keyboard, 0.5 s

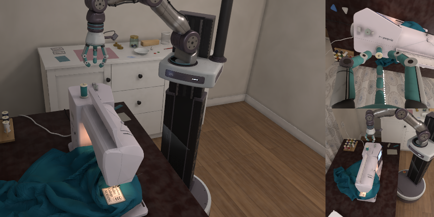R -230 459 1177, -4 100 -3, 18 -2 -98, 38, tips 0 -26 123, 22 13 123, -23 13 123. Camera 898, 4 48 88, 100 -8 0

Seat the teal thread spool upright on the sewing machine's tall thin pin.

esc
